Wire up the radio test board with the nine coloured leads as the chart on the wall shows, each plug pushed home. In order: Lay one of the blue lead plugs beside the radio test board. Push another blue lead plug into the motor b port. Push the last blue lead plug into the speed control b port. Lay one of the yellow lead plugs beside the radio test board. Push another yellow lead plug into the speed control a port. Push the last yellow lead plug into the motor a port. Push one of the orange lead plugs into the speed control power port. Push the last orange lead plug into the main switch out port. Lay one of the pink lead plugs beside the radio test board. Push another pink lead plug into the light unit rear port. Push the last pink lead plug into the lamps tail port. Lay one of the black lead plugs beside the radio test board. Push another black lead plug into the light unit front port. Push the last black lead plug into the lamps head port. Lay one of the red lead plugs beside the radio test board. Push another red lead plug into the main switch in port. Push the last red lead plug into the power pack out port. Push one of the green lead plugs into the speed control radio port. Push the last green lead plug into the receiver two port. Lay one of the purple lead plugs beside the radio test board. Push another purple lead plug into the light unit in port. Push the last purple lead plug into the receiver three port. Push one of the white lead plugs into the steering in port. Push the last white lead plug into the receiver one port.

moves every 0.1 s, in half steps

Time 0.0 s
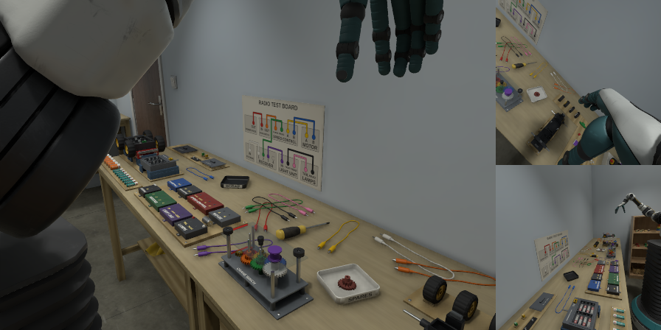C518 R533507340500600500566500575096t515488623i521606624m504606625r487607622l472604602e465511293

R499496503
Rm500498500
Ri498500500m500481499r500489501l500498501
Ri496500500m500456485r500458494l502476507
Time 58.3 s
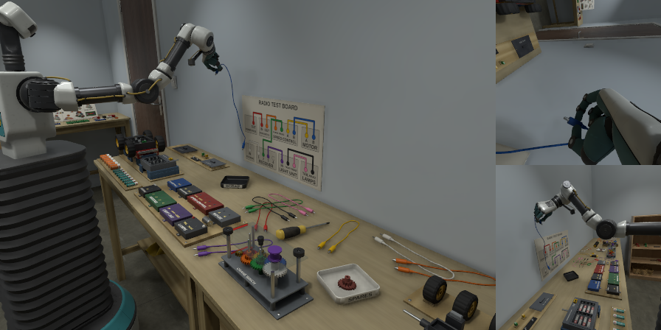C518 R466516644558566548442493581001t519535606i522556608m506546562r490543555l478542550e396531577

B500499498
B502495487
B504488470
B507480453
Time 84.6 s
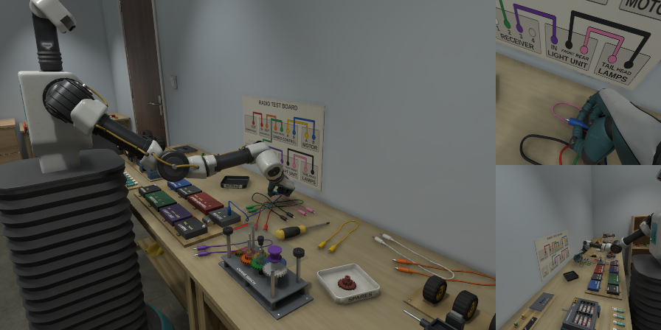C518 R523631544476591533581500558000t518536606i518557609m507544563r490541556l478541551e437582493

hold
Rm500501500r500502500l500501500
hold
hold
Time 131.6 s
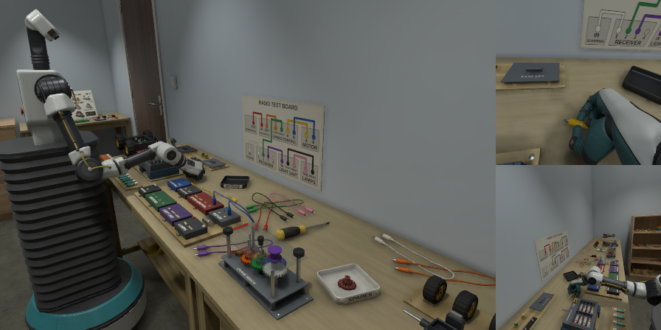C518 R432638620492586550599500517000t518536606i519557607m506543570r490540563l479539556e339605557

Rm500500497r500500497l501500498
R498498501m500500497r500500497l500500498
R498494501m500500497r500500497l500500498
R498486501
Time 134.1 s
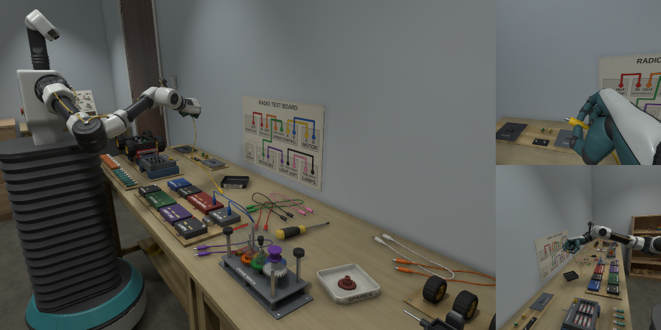C518 R432560620480567571587478545000t518536605i519556607m506546563r490543556l478541551e366559521

R499356503507490497500t502515491i503485491m500500498r500501498l500501499
R497360504503502496500t502511494i502489494
R496370502498516496500t502510494i502490494
R499392503497530493500t502512493i502489493m500500501r500500501l500500501
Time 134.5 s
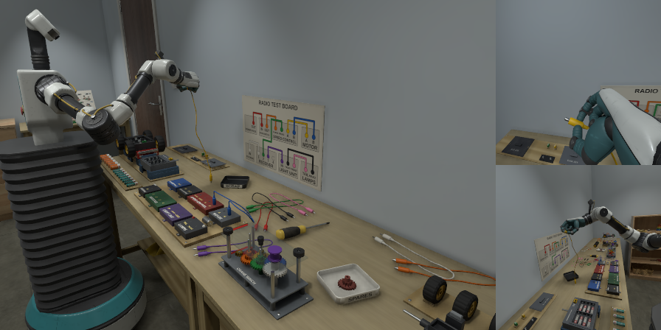C518 R432532620482566573586475544000t518535606i519556608m506546561r490543554l478542550e373556528

R504420500497536484500
R517444499492538470500t502515492i501486491
R531458494484534457500t503517490i501484489
R546466494473530449500t504519488i502482488
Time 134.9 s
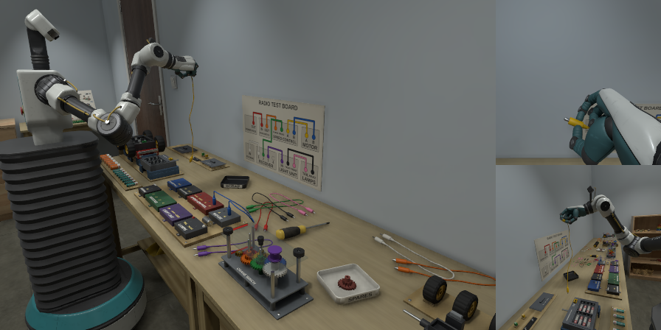C518 R437520618513571570589460524000t518536606i519556607m506546562r490543556l478542551e379562542

R555476494461524450500t504521486i504481486
R557484495452516456500t503523484i505479484
R557490495447508463500t503523485
R555494494442502468500
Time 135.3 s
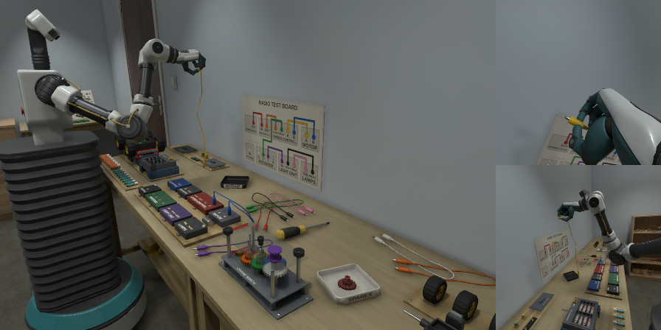C518 R450516616543579545576442529000t519536605i519556607m506546562r490543556l478542551e385566567

R555496494439498474500
R555496494437494479500
R553496495436490482500
R553498495435486485500
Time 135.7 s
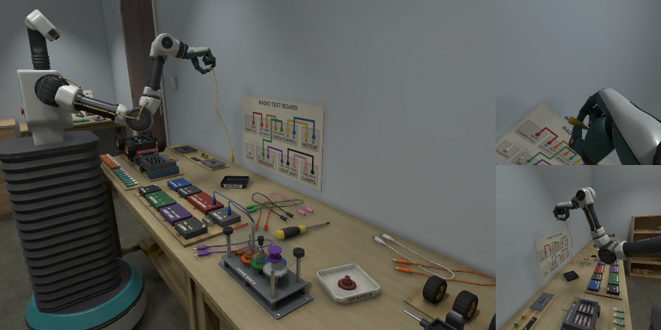C518 R462516613554583512566449555000t519536605i519556607m506546562r490543556l478542551e387559584

R553498495431482486500
R550498494435478489500
R544498494438476492500
R539498493446476493500
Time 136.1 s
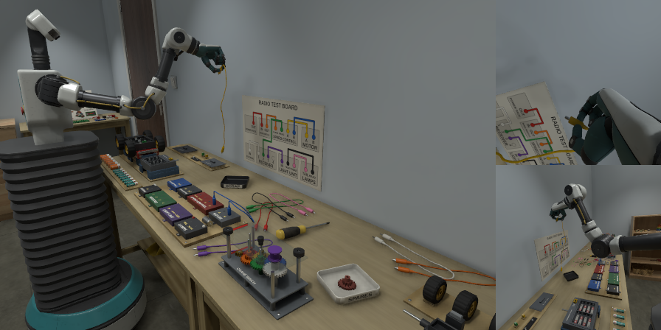C518 R472517611560579487555472579000t519536605i519556607m506546562r490543556l478542551e389548593

R531496494454478493500
R520496495469484495500
Rt503521486i505480485
R498496501496498497500t502517490i504483489r500500499l501500499
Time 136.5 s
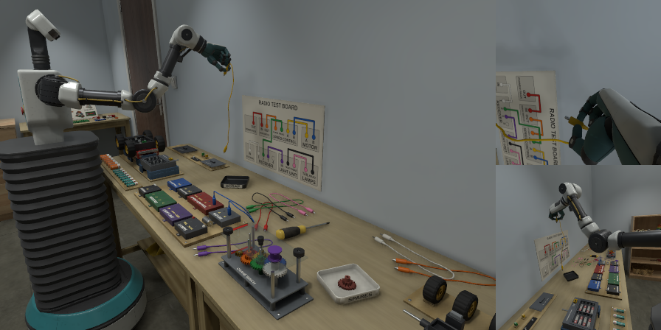C518 R478517609565571474543494590000t519536605i519556607m506546562r490543556l478542551e390543595

R496496502499500498500t501513493i503487492m500500499r500501498l500500499
R496496502t501510495i502490494r500501499
hold
Rm500500501r500500501l501500501
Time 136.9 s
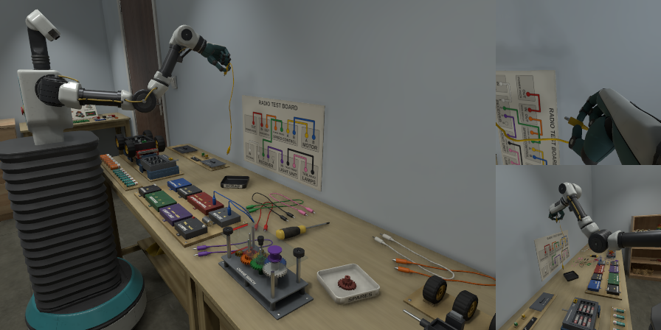C518 R478516610566571473543494590000t519535606i519556607m506546561r490544555l477542550e390543596

hold
hold
hold
hold
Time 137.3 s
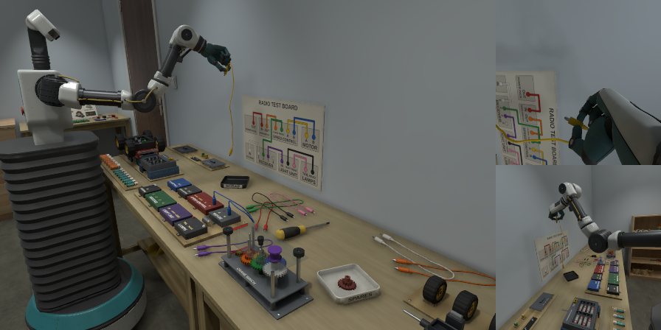C518 R478516610566571473543494590001t519535606i519556607m506546562r490544556l478542551e390543596

B500497500
B500489500
B500479501
B500470501
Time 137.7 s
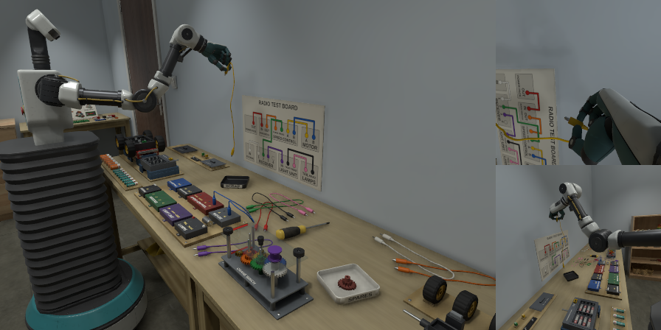C518 R480516607566570473543494590001t519535606i519556607m506546562r490544556l478542551e392543592

B500461501
B500455500
B500452501
B500449501
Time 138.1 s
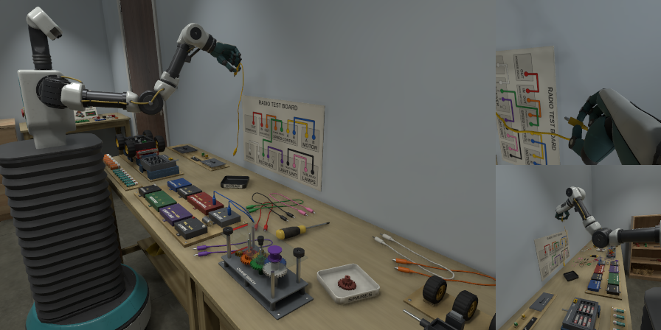C518 R491517591566571474543494590001t519535606i519556607m506546562r490544556l478542551e403543577

B499450501
B499452501
B500457501
B500464501
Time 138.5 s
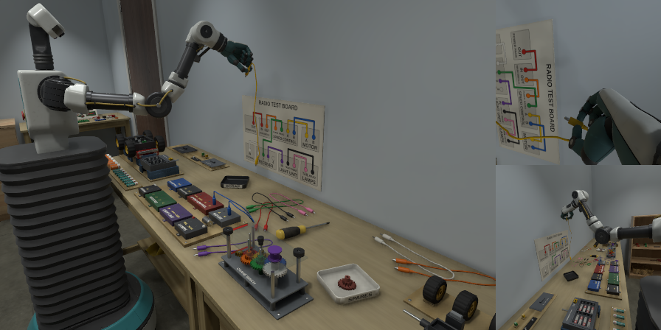C518 R502517575566571474542494590001t519535606i519556607m506546562r490544556l478542551e414543561

B500472500
B500481500
B500491500
hold
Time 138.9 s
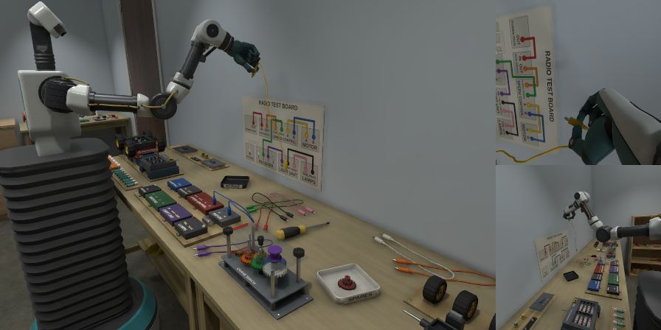C518 R507517568566571474542494590001t519535606i519556607m506546562r490544556l478542551e419543555

hold
hold
hold
hold
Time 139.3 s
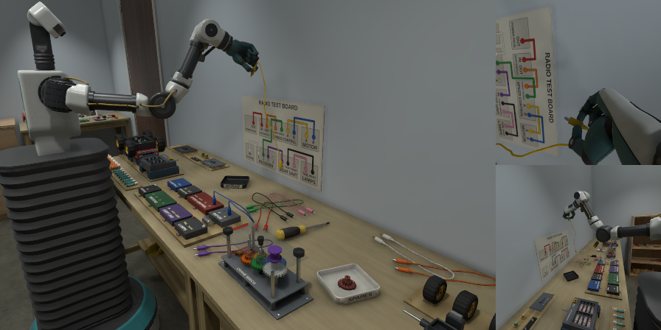C518 R507516569566571474542494590001t519535606i519556607m506546562r490544556l478542551e419543554

hold
hold
hold
hold
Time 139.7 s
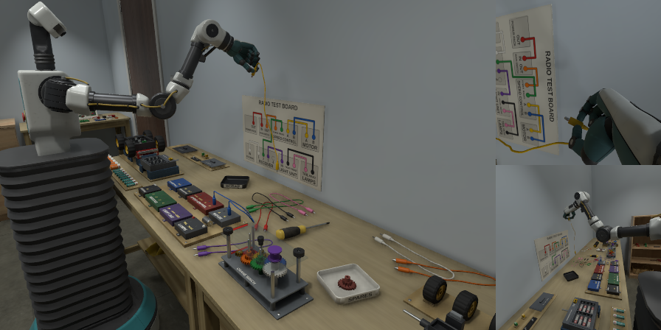C518 R507517569566571474542494590001t519535606i519556607m506546562r490544556l478542551e419543554

hold
hold
hold
hold
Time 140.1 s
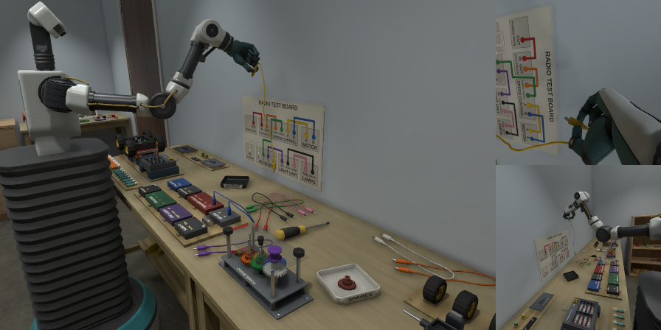C518 R507516569566571474542494590001t519535606i519556607m506546562r490544556l478542551e419543554

hold
R496496515498486501500
R496496529499472503500
R498494538499462503500
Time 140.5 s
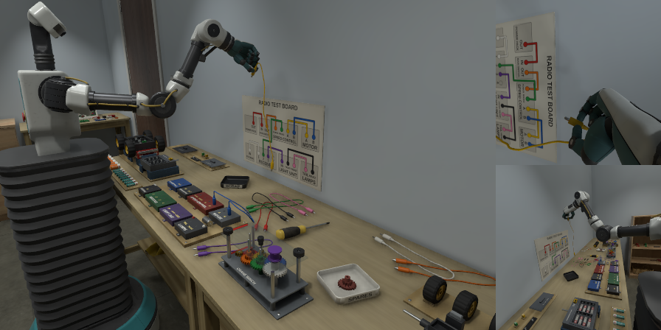C518 R507516571567571477537495593001t519535606i519556607m506546562r490544556l478542551e419541554

R498496543498456501500
R498496543500456500500
R498496541502460499500t500513493i503487492r500499500
R498494532504468498500t500516491i503485490
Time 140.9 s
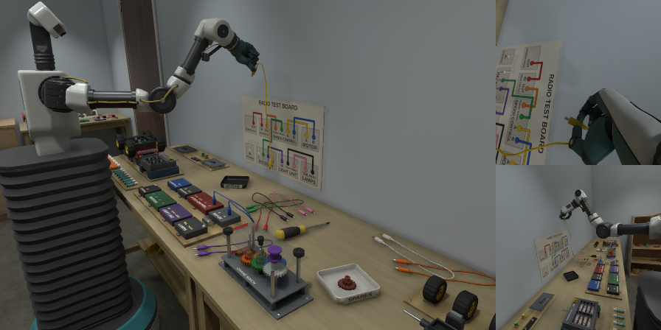C518 R508516581570571499506496600001t518535606i519556607m506546562r490544556l478542551e420537552

R497496526504476498500t501515492
R496496515504486498500t501510495i502489494
R496496506502494499500
hold
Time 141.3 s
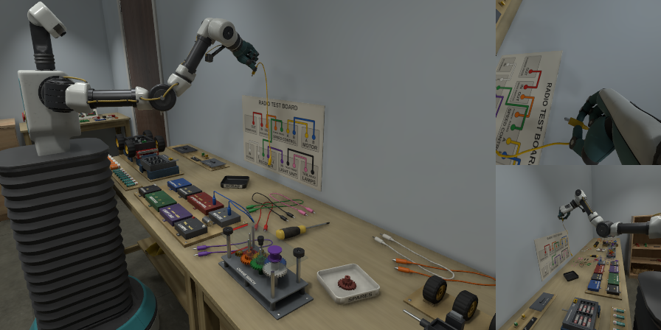C518 R508516585570571509494494600001t518535606i519556608m506546562r490543556l478542551e420535551

Rt501511495
hold
hold
hold
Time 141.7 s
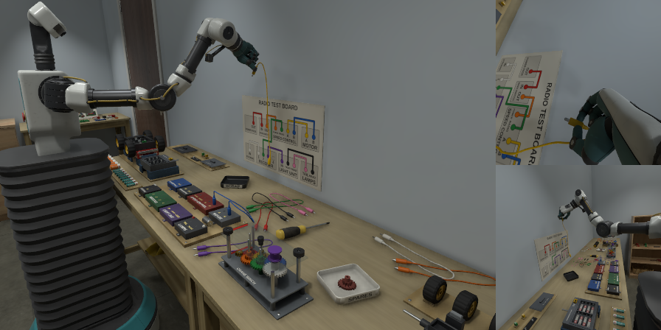C518 R508516585570571509494494600001t517535606i519556608m506546562r490543556l478542551e420535551

hold
hold
hold
R494526496
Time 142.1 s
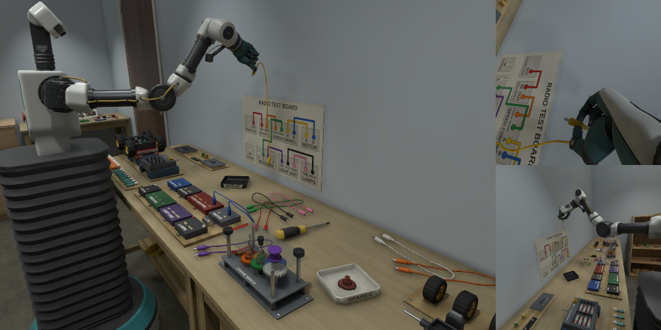C518 R508516584570571509494494600001t517535606i519556608m506546562r490543556l478542551e420535551

R491560491
R490594485500502500500t502512494i503488493
R486608480500504500500t501511494i502490493
R481620474498512505500
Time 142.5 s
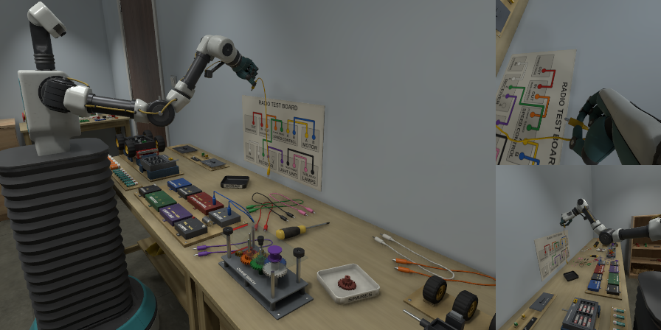C518 R507533582570571508496494600001t517535606i519556608m506546562r490543556l478542551e419551544

R476620467497520508500t502512494i503488493
R470618461494532512500t502515492i503486491
R466616456493542512500t503517490i504484489
R463612451493550512500t503519488i504482487
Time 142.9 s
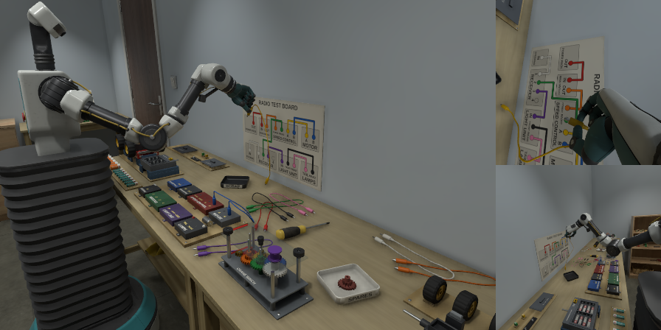C518 R501558573565575491516497599000t518535606i519556607m506546562r490543556l478542551e411571536

R462606447494552510500t503521487i505480486
R462598447495552504500t503523485i505479484
R462590449496552500500
R455590444496552495500
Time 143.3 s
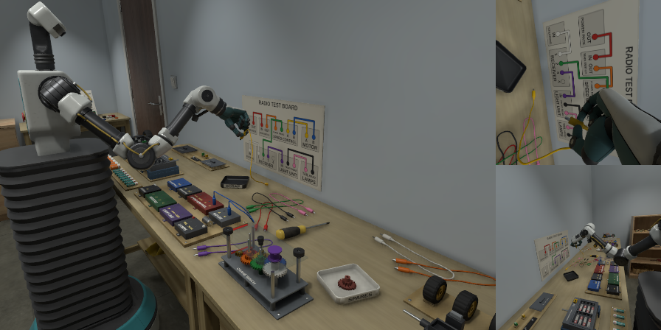C518 R494579562554577467550501587000t518536605i519556607m506546562r490543556l478542551e400587531

R450590437496554491500
R440588431496552487500
R434578427497546484500
R427560426499534483500
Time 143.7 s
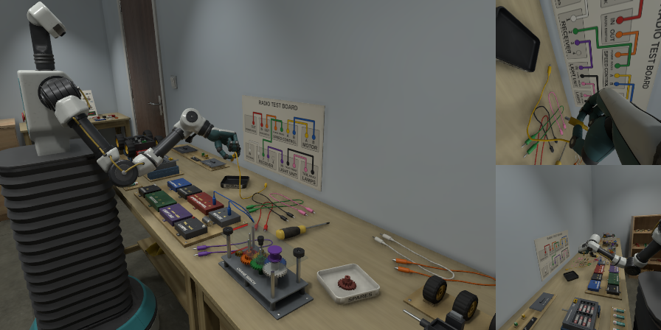C518 R483597547546573449577497564000t518536605i519556607m506546562r490543556l478542551e383600524

R420542425499524485500
R421518432
R427506440
R433510448499498503500
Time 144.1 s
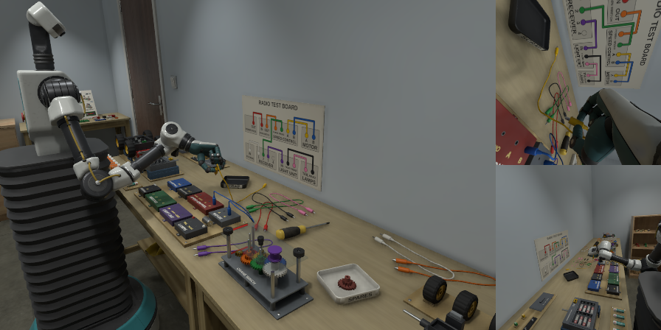C518 R467603533545569444582491556000t518536605i519556607m506546562r490543556l478542551e369601502

R438524454500494504500
R457534470t502519488i504481486
R478542486t502515492i504485490m500500499r499501498l500500499
R497556495501500502500t501511495i502489493
